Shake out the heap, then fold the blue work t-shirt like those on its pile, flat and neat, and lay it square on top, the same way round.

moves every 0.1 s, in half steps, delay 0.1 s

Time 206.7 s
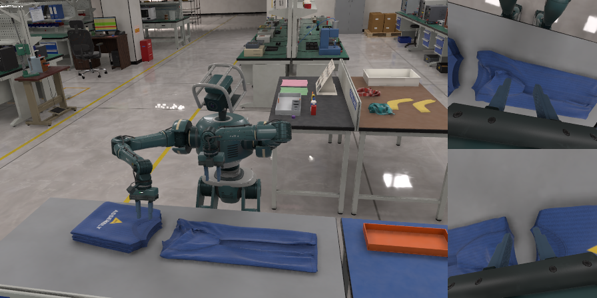C524 R409731588495596473402500518039e371681666 L478712631501600500598499482042e552653622

R517514496508500497503 L450536505e447508497
R516516494509500499500 L451538506
R516516494507500500500 L451538506
R517520493507498500500 L455540504
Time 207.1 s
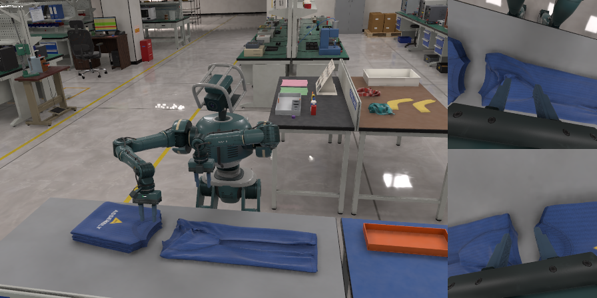C524 R412734587497598480402500518042e374682662 L467720632501600500598499482042e540655621

R516522494509500499500 L455542504
R517522496509500499500 L456544503
R516522494508500497500 L456544503
R516526494508500497500 L457544505
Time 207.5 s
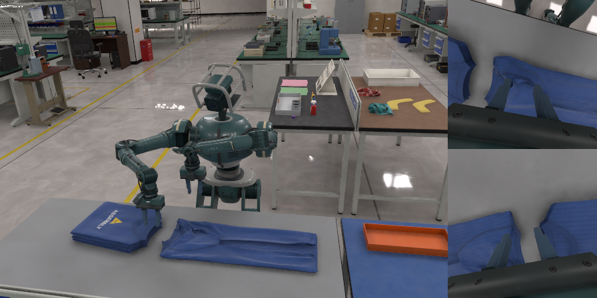C524 R416739586497599486402500518042e378683658 L457730633501600500598499482042e529661621

R516528494509500499500 L459548504498500501503
R514528495509500499500 L462550504e460524508
R514530495509500499500 L463548503e461522510
R514530495509500499500 L463548503
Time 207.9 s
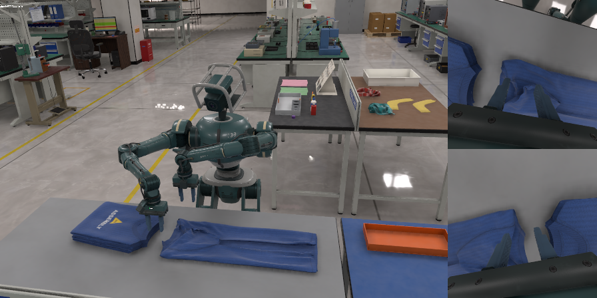C524 R419745584499600493402500518042e382686654 L448740633501600500598499482045e519667622

R514532495508500497500 L465550502
R514538495506500498500 L467554501
R513540494504500499500e519512485 L469554501
R513548494 L472554502
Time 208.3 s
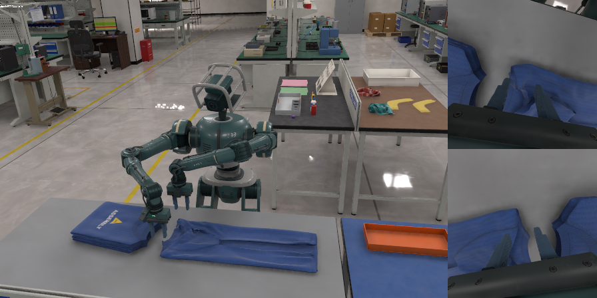C524 R422752583500600499402500518042e386690650 L440752634501600500598499482045e510674624

R511554495 L474554501499498503500
R508554497 L483550500
R502544496500500500500 L491542501
R500534500 L496532501e496532501
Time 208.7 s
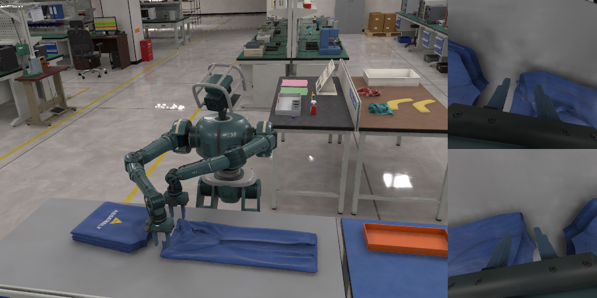C524 R425763582500600500402500518042e389695648 L435763634500600500598500483045e504683626

R500524500 L500524500e499528498
R500512500 Le501516497
L500502500
L500500500500500500500
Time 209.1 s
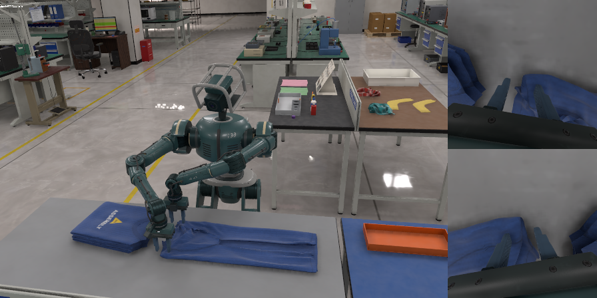C524 R425769582500600500402500518042e390698647 L434769634500600500598500483045e504688626

hold
L500500500
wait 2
R500502500 L500502500
R500506500 L500506500
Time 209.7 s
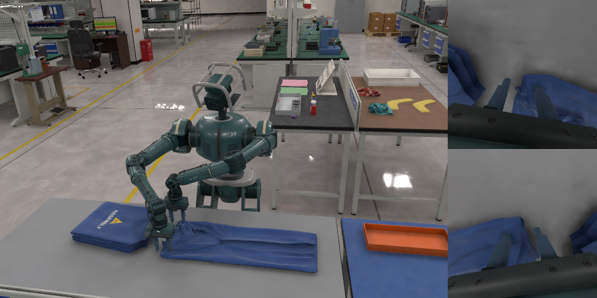C524 R425769582500600500402500518042e390697647 L434769634500600500598500483045e504688626

R500508500 L500508500
R500508500 L500506500
R500508500 L500506500
R500506500 L500506500
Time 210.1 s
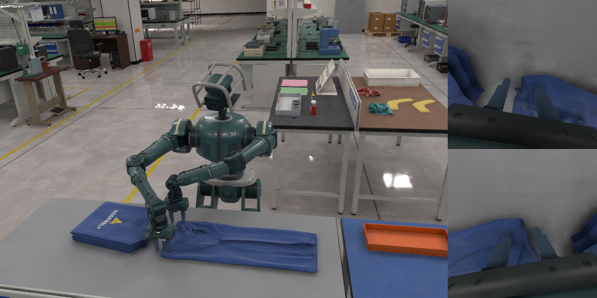C524 R425770582500600500402500518042e390698647 L434770634500600500598500483045e504689626

R500506500 L500506500
R500506500 L500506500
R500508500 L500506500
R500508500500500500494 L500506500500500500492
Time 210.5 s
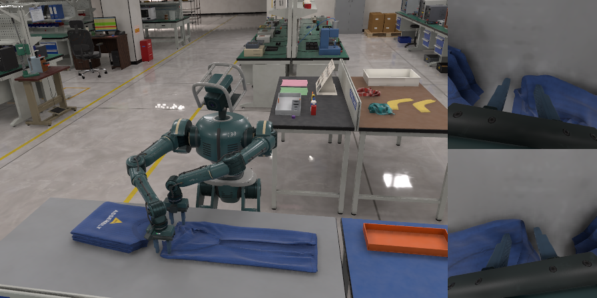C524 R425771582500600500402500518042e390699647 L434771634500600500598500483045e504690626

R503508501 L504506499
R504508499501500502490 L507504500500500500487
R507508500 L506504498
R503508501501500502490 L506504498501500502492
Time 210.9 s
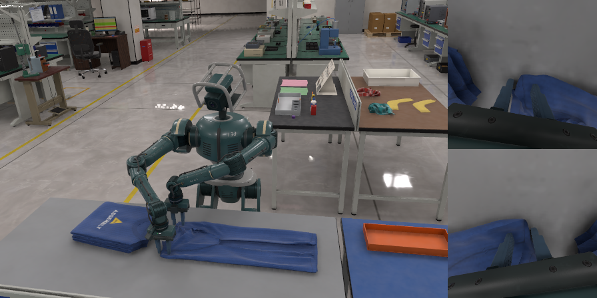C524 R426771582501600499402501518029e391699647 L436772634501600499598499483029e504690625

R504508499500500500490 L509504499
R504508499501500502490 L506506498501500502490
R507508500 L508506497
R507508500501500502494 L509506499500500500493
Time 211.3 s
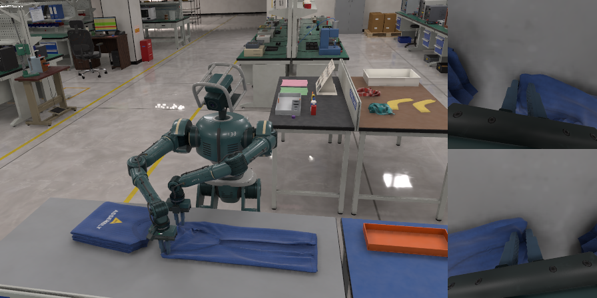C524 R428771582501600499402501517011e392699647 L437771633500600500598500483013e506689624

R509508499500500500495 L511506498500500500494
R511508498 L509508496
R511508498502500499500 L509508496
L508506497501500497500
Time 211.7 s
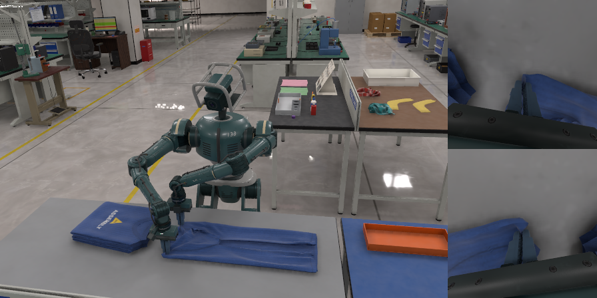C524 R428771582500600499402500518004e393699646 L438771634499600500598501482006e507689623

L507506496
hold
hold
R509502499499500498500 L507502496
R511494498 L508494494
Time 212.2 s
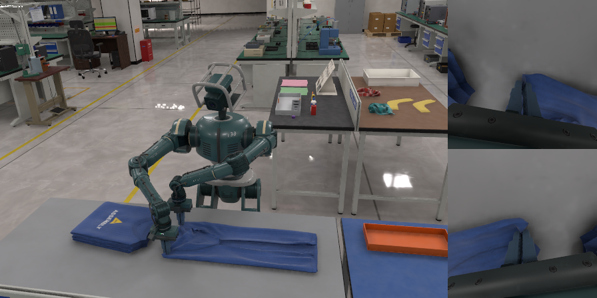C524 R429771582499600500402499518004e393699646 L438771634499600500598501482005e508689623

R509484496497500499500 L508484494
R509472496 L509474496
R512464497496500501500 L511468498
R514462495494500499500 L512462497
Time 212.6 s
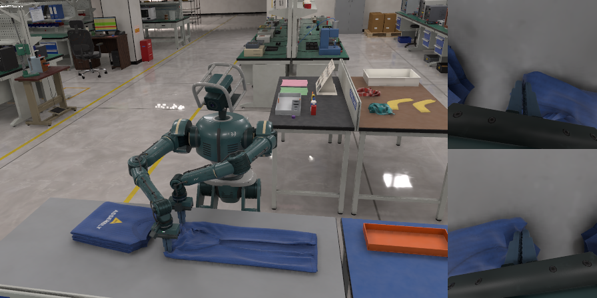C524 R431768581500600499402500518003e393698646 L440768633500600500598500482005e509687622

R514460495494500499500 L512460497499500498500
R517460496494500499500 L514460495
R518460495494500499500 L517460496497500499500
R518460495494500499500 L519462497496500501500
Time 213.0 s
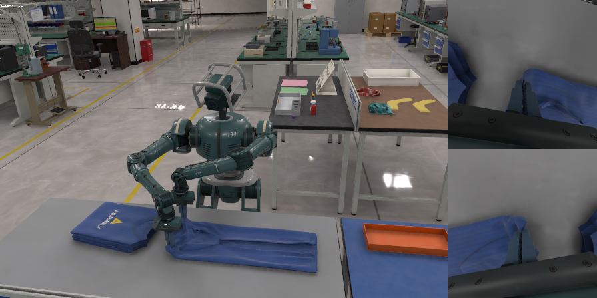C524 R434759580500600494402501518003e392694646 L443759632501600499598499482005e513682621

R521462495493500500500 L518462495496500501500
R521462495493500500500 L518462495496500501500
R521464495494500499500 L521464495e525468498
R523464494494500499500e505480497 L524464496497500499500e512480499
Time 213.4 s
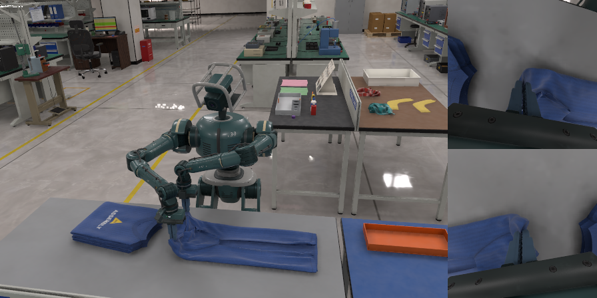C524 R438751579501599489402503518003e392690645 L447751631500600496598499482005e518676620

R524464493493500497500 L525464495497500499500e523472499
R525466495494500499500 L525466495496500501500
R522472497494500499500 L524470496
R518474495 L519476497498500501500
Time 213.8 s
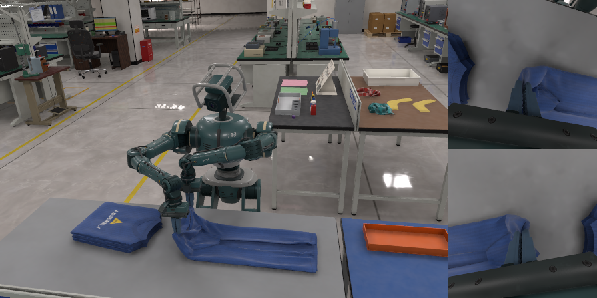C524 R444743578502599485402505518003e394686644 L452743630500600493598499482005e523669619

R512482497497500499500 L515482497
R509488499497500499500 L511488498
L504494499499500498500
R502498499 L502498499
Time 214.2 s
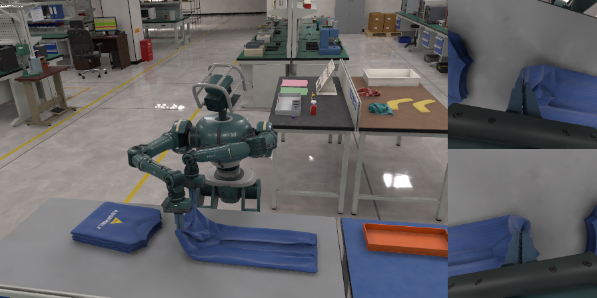C524 R447738578502598482402506517003e395685644 L456739630499600492598500482005e527666619

hold
hold
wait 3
R504494499 L504492499
R511484498498500501500 L512482499499500503500
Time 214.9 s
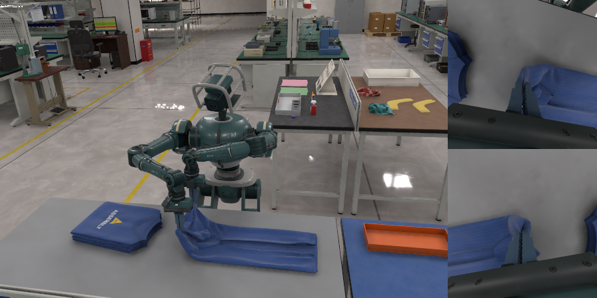C524 R447738577503598482402506517003e395685644 L456738629500600492598499482005e527666619

R518470498496500501500 L518472498498500504500
R524462496494500502500 L524464496496500505500
R529454493491502501500 L530454494496500505500
R538450492491502501500e527470489 L537450494497500507500
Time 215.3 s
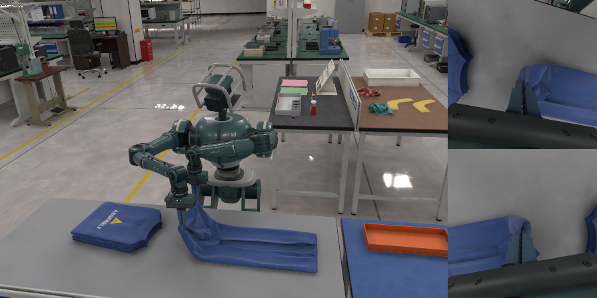C524 R450733577502598479402506517003e397682643 L460733629497599490598501482005e533663619

R542448491492500503500e530464492 L542450491497498507500
R542450491492500503500 L545450491497498507500
R544454490491502501500 L545452491497500507500
R547456490489500502500 L545454491496500505500e563478511
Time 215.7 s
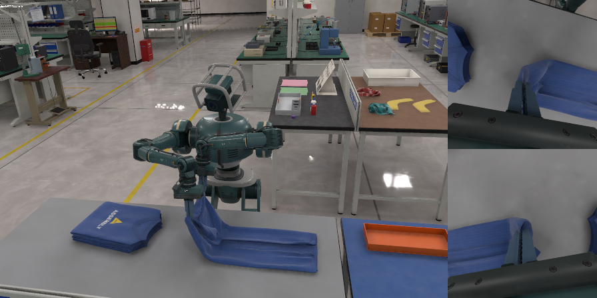C524 R459721575500596473402505518003e403675641 L469721627492599487598506483005e546658620

R548458489489500502500 L549458491496500505500e565482514
R550458488489500502500 L551458490497500507500e568490515
R550460488489500502500 L553462489498500508500e572496517
R553462489491500504500 L553462489497500509500
